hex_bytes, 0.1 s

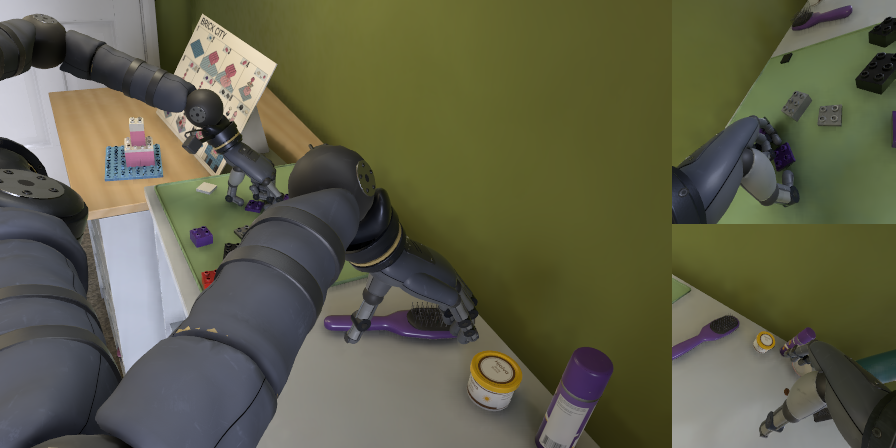R 114 441 465, 0 100 1, 96 0 28, 96, tips 15 -12 123, 21 106 124, 4 106 125, -13 107 122, -28 104 102. L -113 642 989, 0 100 0, -98 0 21, 26, tips 16 -19 106, 16 -75 107, 6 -43 74, -10 -40 66, -21 -39 59. Base. Camera 1492, 5 56 83, 100 -9 0

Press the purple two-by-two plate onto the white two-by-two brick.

800800800800800800000800800800800800800800800800800800800800800800800800800800800800CC18007F37FF800800800800800800800800800800800800800800800
